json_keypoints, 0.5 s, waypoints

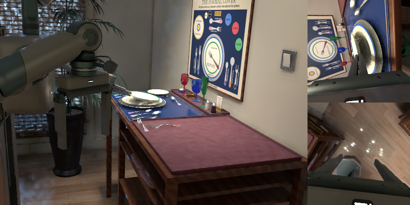R 275 -550 222, 0 0 -100, -77 -64 0, 128. L 502 564 71, 92 6 -40, -39 -3 -92, 3. Base. Camera 305 -1357 532, 17 95 -26, 98 -17 4
{"right": {"points": [274.6, -549.7, 341.9, 331.3, -502.2, 221.8, 217.7, -597.2, 221.9]}, "left": {"points": [391.9, 555.9, 118.6, 497.3, 563.4, 60.4, 506.4, 564.0, 81.8]}, "base": [0.0, 0.0, 0.000]}

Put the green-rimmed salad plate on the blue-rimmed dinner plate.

{"right": {"points": [274.4, -550.0, 342.0, 331.1, -502.4, 222.0, 217.5, -597.3, 222.0]}, "left": {"points": [391.2, 555.9, 110.0, 498.0, 563.3, 54.9, 505.7, 563.9, 73.4]}, "base": [-0.1, -0.1, 0.000]}
